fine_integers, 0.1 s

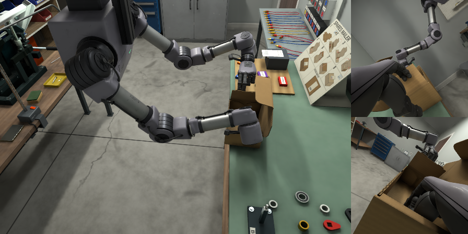R 546 -26 853, -1 32 -95, 18 93 32, 0, tips 21 44 80, 21 49 125, 5 43 74, -11 40 66, -27 37 60. L 551 145 948, -7 -49 -87, 12 86 -50, 74, tips 15 -2 124, 24 -91 125, 5 -92 125, -11 -40 66, -27 -38 60. Base. Camera 367 -829 1660, -10 73 -67, 99 9 -5
54620,-2623,85326,-2685,-30479,-5068,0,2067,4425,8012,2059,4935,12521,500,4334,7426,-1130,3998,6597,-2695,3721,5984,55116,14469,94831,-2041,-29970,7948,7372,1531,-238,12424,2449,-9063,12526,500,-9155,12530,-1129,-3977,6558,-2702,-3753,5990,0,0,0

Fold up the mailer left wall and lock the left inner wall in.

54324,-2421,84409,-2713,-30452,-4965,0,2065,4438,8010,2158,5921,12715,500,4375,7389,-1124,3999,6588,-2690,3723,5975,54887,13585,94386,-2031,-30020,7675,7414,1543,-212,12418,2455,-9145,12569,500,-9146,12531,-1122,-3966,6576,-2703,-3754,5954,2,-3,-1
